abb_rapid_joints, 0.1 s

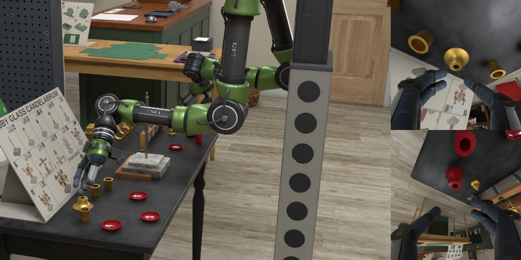R joints 6 -27 123 -49 -99 -45, 321 -373 861, 38 -37 -85, 71 71 1, 54, tips 0 -36 145, 12 34 146, -12 34 146. L joints -1 -4 96 -46 -94 -52, 481 327 803, 37 22 -90, -50 86 0, 30, tips 0 23 144, 12 -24 145, -12 -24 145. Torso joints 667. Base. Camera -137 1735 1491, 19 -93 -32, -98 -22 3
T_ROB_R: MoveAbsJ [5.6,-27.2,122.5,-49.3,-98.7,-45.2], vmax, fine, tool0;
T_ROB_R: g_MoveTo 53.7;
T_ROB_R: Set_thumb [0.0,-36.3,145.4];
T_ROB_R: Set_index [11.5,34.5,146.4];
T_ROB_R: Set_middle [-11.5,34.5,146.4];
T_ROB_L: MoveAbsJ [-0.6,-4.4,96.4,-46.2,-93.9,-52.4], vmax, fine, tool0;
T_ROB_L: g_MoveTo 29.7;
T_ROB_L: Set_thumb [0.0,23.0,143.8];
T_ROB_L: Set_index [11.5,-23.9,145.4];
T_ROB_L: Set_middle [-11.5,-23.9,145.4];
Set_torso [666.6];
Set_base [0.0,0.0,0.0];

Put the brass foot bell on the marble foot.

T_ROB_R: g_MoveTo 53.5;
T_ROB_R: Set_thumb [0.0,-35.8,145.9];
T_ROB_R: Set_index [11.5,34.8,146.4];
T_ROB_R: Set_middle [-11.5,34.8,146.4];
T_ROB_L: MoveAbsJ [-0.4,-4.0,94.4,-46.2,-92.6,-51.3], vmax, fine, tool0;
T_ROB_L: g_MoveTo 31.0;
T_ROB_L: Set_thumb [0.0,27.0,145.8];
T_ROB_L: Set_index [11.5,-25.8,146.4];
T_ROB_L: Set_middle [-11.5,-25.9,146.4];
Set_base [0.1,0.0,0.0];
